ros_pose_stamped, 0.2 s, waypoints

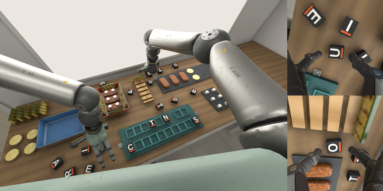R 686 -128 52, 4 2 -100, 90 44 5, 58, tips 0 -38 145, 23 102 129, 0 37 146, -23 100 131. L 288 188 55, -17 18 -97, 86 51 -5, 58, tips 0 38 145, 23 -101 131, 0 -37 147, -23 -103 129. Base. Camera 129 -9 638, 58 -8 -81, -13 -99 0
right_pose: {position: {x: 0.6862, y: -0.1283, z: 0.0519}, orientation: {x: 0.529, y: 0.848, z: 0.020, w: 0.012}}
right_gripper: {position: 0.0577}
right_thumb: {thumb_x: 0.0000, thumb_y: -0.0385, thumb_z: 0.1446}
right_index: {index_x: 0.0230, index_y: 0.1025, index_z: 0.1293}
right_middle: {middle_x: 0.0000, middle_y: 0.0369, middle_z: 0.1465}
right_ring: {ring_x: -0.0230, ring_y: 0.1001, ring_z: 0.1314}
left_pose: {position: {x: 0.2880, y: 0.1879, z: 0.0555}, orientation: {x: -0.492, y: -0.862, z: -0.036, w: 0.117}}
left_gripper: {position: 0.0576}
left_thumb: {thumb_x: 0.0000, thumb_y: 0.0384, thumb_z: 0.1449}
left_index: {index_x: 0.0230, index_y: -0.1011, index_z: 0.1306}
left_middle: {middle_x: 0.0000, middle_y: -0.0368, middle_z: 0.1466}
left_ring: {ring_x: -0.0230, ring_y: -0.1029, ring_z: 0.1287}
base: {forward: 0.0000, left: 0.0000, turn_left: 0.000}

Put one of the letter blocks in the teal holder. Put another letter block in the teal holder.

right_pose: {position: {x: 0.6862, y: -0.1281, z: 0.0519}, orientation: {x: 0.529, y: 0.848, z: 0.019, w: 0.012}}
right_gripper: {position: 0.0584}
right_thumb: {thumb_x: 0.0000, thumb_y: -0.0388, thumb_z: 0.1446}
right_index: {index_x: 0.0230, index_y: 0.1023, index_z: 0.1299}
right_middle: {middle_x: 0.0000, middle_y: 0.0373, middle_z: 0.1465}
right_ring: {ring_x: -0.0230, ring_y: 0.1035, ring_z: 0.1280}
left_pose: {position: {x: 0.2890, y: 0.1883, z: 0.0459}, orientation: {x: -0.492, y: -0.862, z: -0.036, w: 0.117}}
left_gripper: {position: 0.0499}
left_thumb: {thumb_x: 0.0000, thumb_y: 0.0334, thumb_z: 0.1449}
left_index: {index_x: 0.0230, index_y: -0.1029, index_z: 0.1288}
left_middle: {middle_x: 0.0000, middle_y: -0.0313, middle_z: 0.1466}
left_ring: {ring_x: -0.0230, ring_y: -0.1030, ring_z: 0.1295}
base: {forward: -0.0001, left: 0.0000, turn_left: 0.000}
